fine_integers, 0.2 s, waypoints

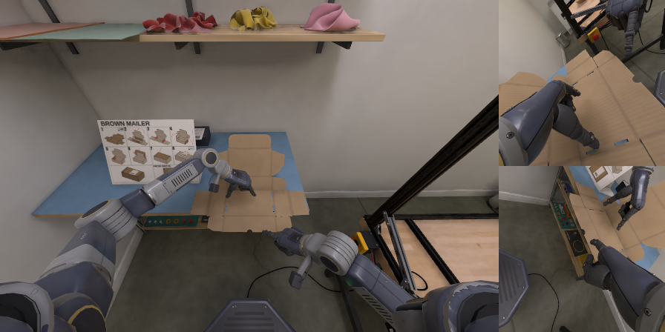R 303 -126 824, -7 -7 -100, 77 64 -9, 0, tips 24 84 87, 26 143 97, 5 40 64, -10 37 59, -21 37 54. L 523 31 854, 0 0 -100, -8 100 0, 70, tips 15 12 123, 15 -101 125, 6 -44 74, -10 -40 66, -21 -39 60. Base. Head 0 45. Camera 114 0 1439, 71 0 -71, 0 -100 0
30318,-12558,82366,-13214,-28119,1386,0,2449,8398,8710,2648,14297,9704,527,4008,6404,-965,3744,5901,-2097,3748,5449,52321,3118,85351,1234,-31390,-23,6974,1522,1225,12301,1516,-10140,12505,637,-4359,7441,-996,-4038,6611,-2093,-3902,5984,0,0,0,-17,7863

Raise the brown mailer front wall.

29925,-10865,79422,-13191,-28081,1265,0,2446,8392,8707,2590,14286,9754,531,3989,6432,-985,3800,5908,-2061,3742,5464,53529,2990,82278,0,-31403,-28,7029,1526,1236,12327,1507,-10566,12332,636,-4287,7448,-1005,-4045,6536,-2140,-3906,5986,14,0,0,-37,7859
